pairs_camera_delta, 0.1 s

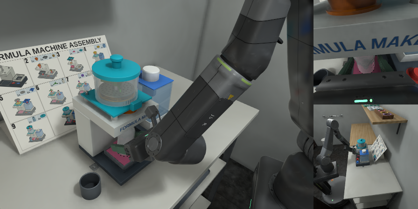R -92 109 645, -69 6 72, 66 -35 67, 72. Base. Camera 516, 9 -84 -54

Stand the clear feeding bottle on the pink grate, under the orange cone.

position x=+11 y=+1 z=-10 | base forward=+0 left=+0 turn_left=+0.0
